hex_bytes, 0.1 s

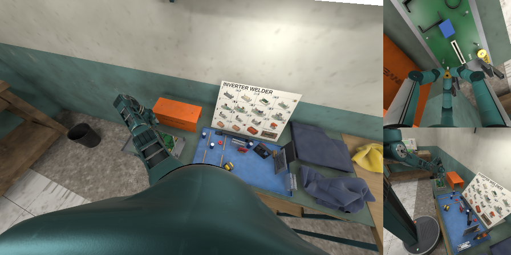R -253 675 431, -1 100 1, -99 0 -14, 12, tips 0 -14 151, 13 7 151, -12 7 152. Base. Camera 734, 0 84 54, 100 0 0

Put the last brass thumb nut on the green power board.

805808814800800800FFF8008008008008008007F080F804800800800
